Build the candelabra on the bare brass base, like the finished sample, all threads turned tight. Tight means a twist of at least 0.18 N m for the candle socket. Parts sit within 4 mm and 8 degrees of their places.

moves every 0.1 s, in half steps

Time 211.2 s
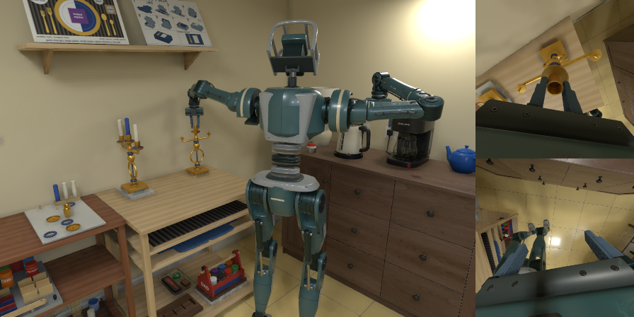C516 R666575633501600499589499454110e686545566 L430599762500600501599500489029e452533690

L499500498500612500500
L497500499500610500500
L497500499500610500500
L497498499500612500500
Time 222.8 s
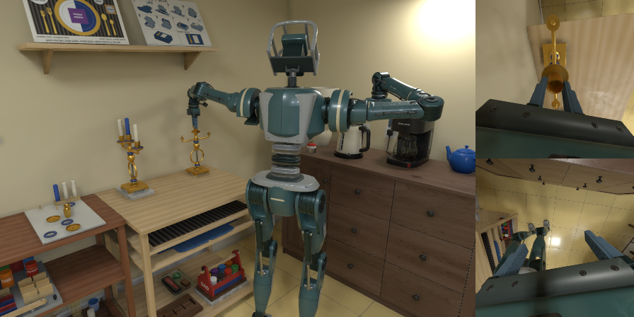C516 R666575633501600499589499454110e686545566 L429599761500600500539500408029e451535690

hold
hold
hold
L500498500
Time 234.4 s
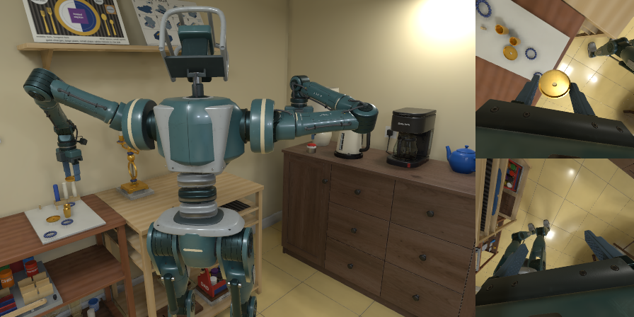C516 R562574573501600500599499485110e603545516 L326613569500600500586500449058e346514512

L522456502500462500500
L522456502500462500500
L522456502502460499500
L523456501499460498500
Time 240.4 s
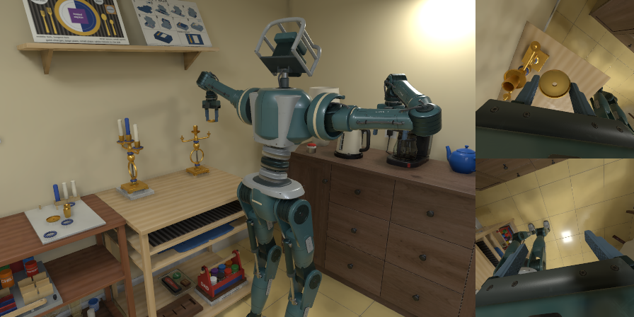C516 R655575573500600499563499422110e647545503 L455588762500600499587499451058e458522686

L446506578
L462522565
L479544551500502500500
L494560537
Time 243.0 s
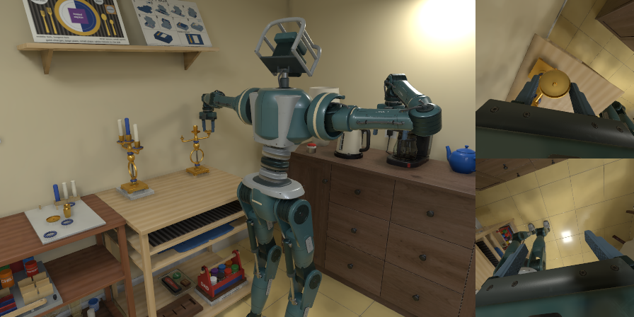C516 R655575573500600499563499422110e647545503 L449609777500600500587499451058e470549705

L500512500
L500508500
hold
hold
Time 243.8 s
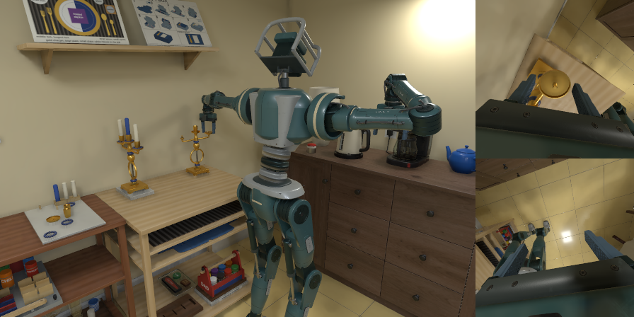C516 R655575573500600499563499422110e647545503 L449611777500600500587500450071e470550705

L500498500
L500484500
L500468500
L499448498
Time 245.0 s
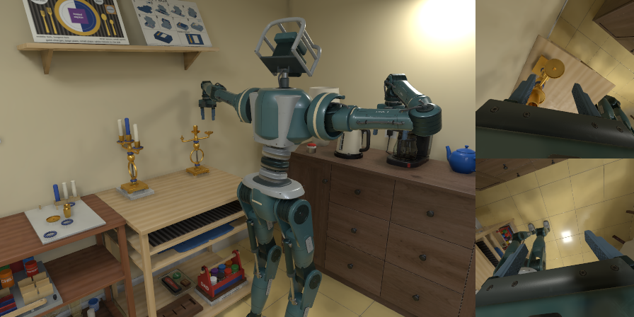C516 R655575573500600499563499422110e647545503 L449588777500600500587500450071e472540706

L500500500
hold
hold
hold
B498498502
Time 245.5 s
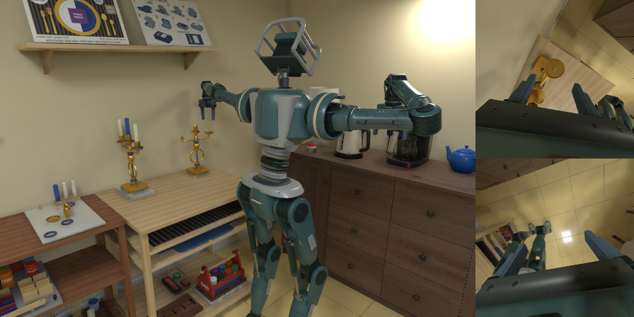C516 R655575573500600499563499422110e647545503 L449588777500600500587500450071e472540706

B495494504
B491490508
B488485511
B484481514
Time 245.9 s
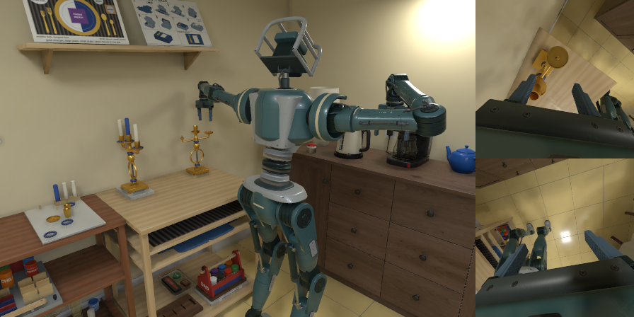C516 R655574569500600499565499424110e649545500 L445588768500600500588500453071e470540699

B481477517
B479473520
B477469522
B474467523
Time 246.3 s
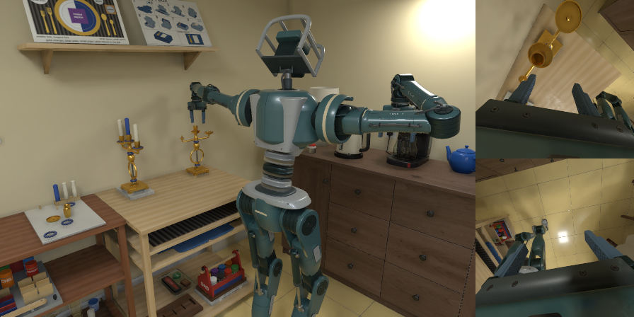C516 R657575561501600499569499428110e654545492 L435588747500600500591500458071e464540681

B472465525
B471463527
B470461528
B470461529
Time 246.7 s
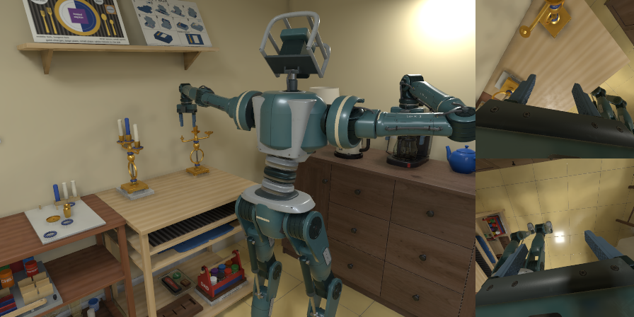C516 R660575550501600499575499434110e662545481 L423588717500600500594500465071e458540654

B470461529
B470461528
B470462527
B471463527
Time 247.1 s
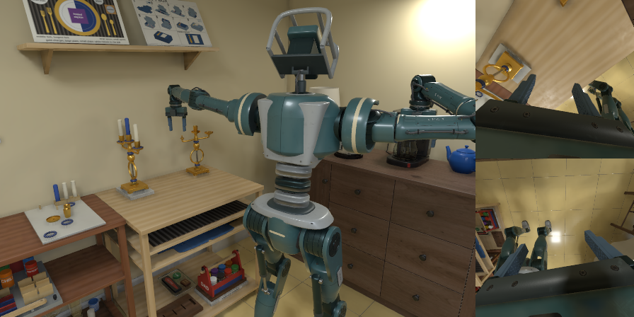C516 R664575539501600499580499440110e672545471 L414588686500600500596500473071e454540626

B473465525
B475468523
B478471521
B480475519
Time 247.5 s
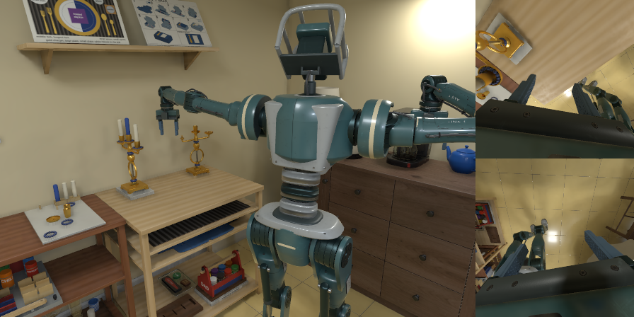C516 R668574530501600499584499446110e681545462 L409588660500600500598500480071e452540602

B483479516
B486483513
B489486510
B493491506
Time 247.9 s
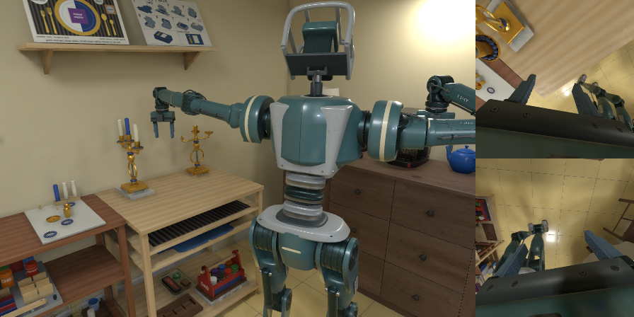C516 R670575526501600499586499449110e686545458 L406588646500600500599500484071e452540588

B496496503
B499500502
B500504502
B500508504
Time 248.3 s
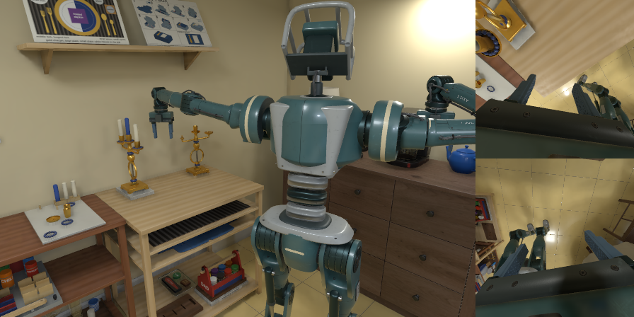C516 R669575527501600499586499450110e686545458 L405588645500600500599500484071e451540587

B499512507
B499515510
B499519511
B499522513
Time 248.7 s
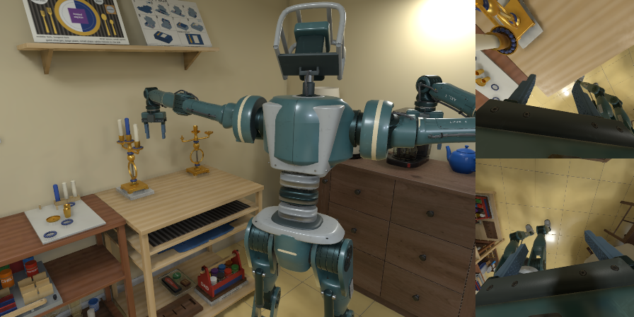C516 R662575533501600499588499452110e682545464 L395588644500600500599500487071e444540587

B498525515
B498528517
B498531518
B498533519
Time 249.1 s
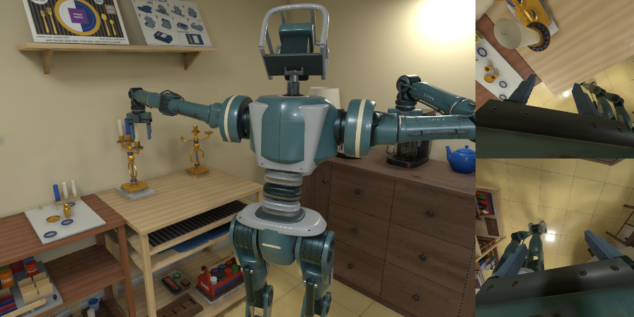C516 R649575543501600499590499457110e673545475 L376588641500600500600500492071e429540586

B497535521
B497537522
B497538523
B498539523
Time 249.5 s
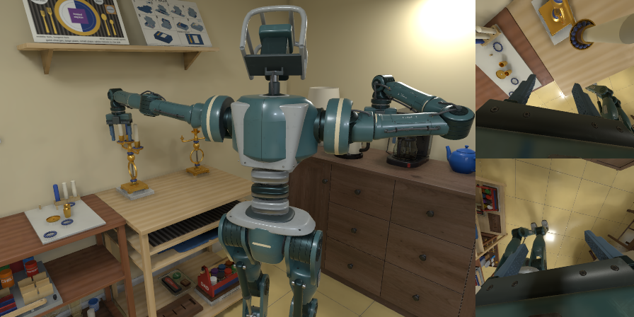C516 R634575554501600499592499462110e661545489 L356588636500600500600500498071e410540584

B498539523
B497539523
B497539523
B497539523
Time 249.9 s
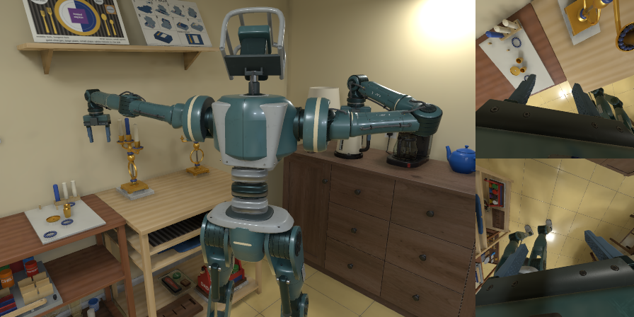C516 R616575567501600499595499468110e646545504 L333588629500600500600500505071e390540581

B497539523
B497537522
B498535521
B498533520
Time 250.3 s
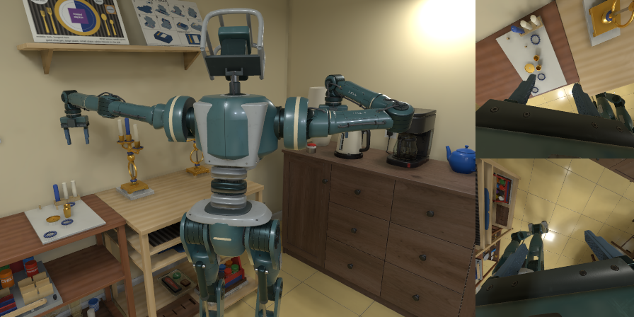C516 R597574577501600499597499475110e632545516 L310588621501600500599499511071e371540577

B498531519
B498529517
B498526515
B499523513
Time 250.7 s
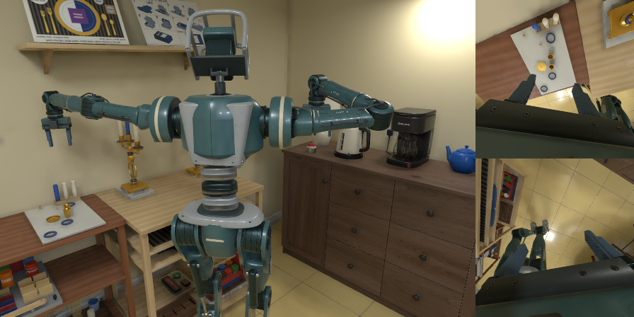C516 R580574585501600500598499480110e620545525 L292588612501600500599499517071e356540572

B499519512
B499516510
B499513508
B500509505
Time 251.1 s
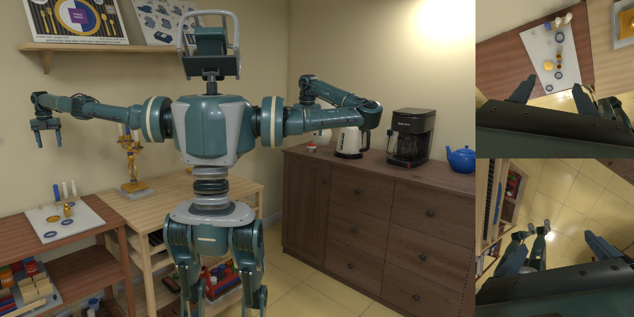C516 R572574589501600500599499483110e613545530 L283588608500600500598499520071e348540569

B500505503
hold
hold
hold
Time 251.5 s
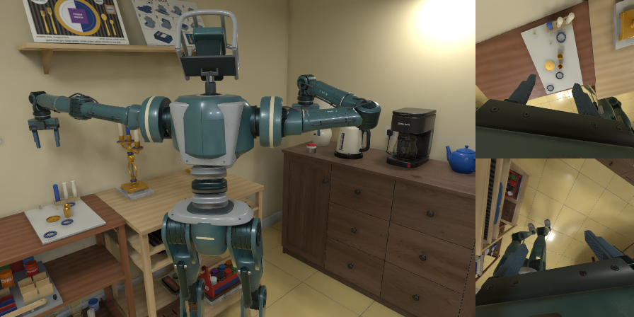C516 R572575589501600500599499483110e611545531 L282588607500600500598500520071e346540569

hold
hold
L501510497500498500473
L504518495e494512476
L507524496500498500500e495508469
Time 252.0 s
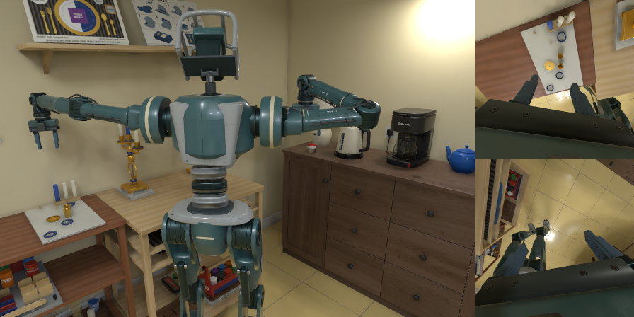C516 R572575589501600500599499483110e611545531 L282590607500600500598500521062e346541567

L510532497500496500500e496496471
L511540494500494500500e498486474
L511544490500494500500
L511548487500494500500
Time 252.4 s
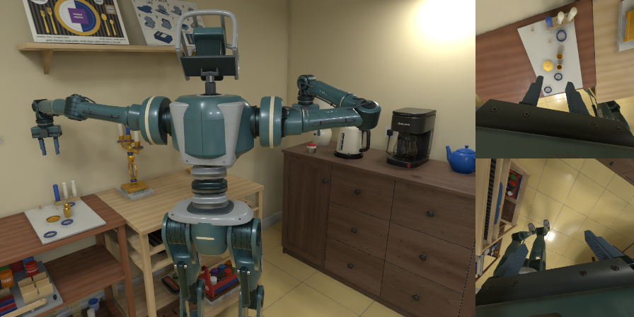C516 R571575589501600500599499483110e611545531 L285598606500600500597500524044e345539561

L515564485500492500500
L521584484500490500500
L525596483500488500500
L524598481500488500500
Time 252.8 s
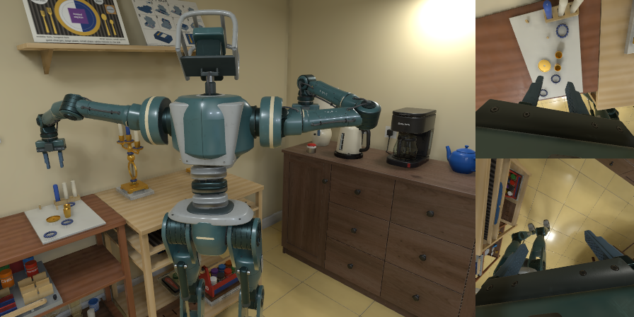C516 R571575589501600500599499483110e611545531 L288612603500600500595500530044e345538558

L524598481500488500500
L522598482498488501500
L521600484498490501500
L517600489500492500500
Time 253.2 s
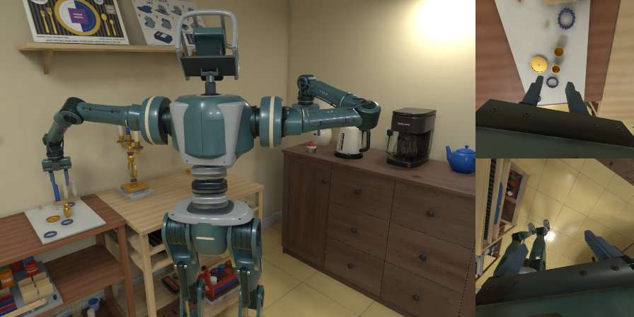C516 R571575589501600500599499483110e611545531 L293636599500600500592500539044e344542559

L511596490500494500500
L508588494500496500500
L505570497
L502548499
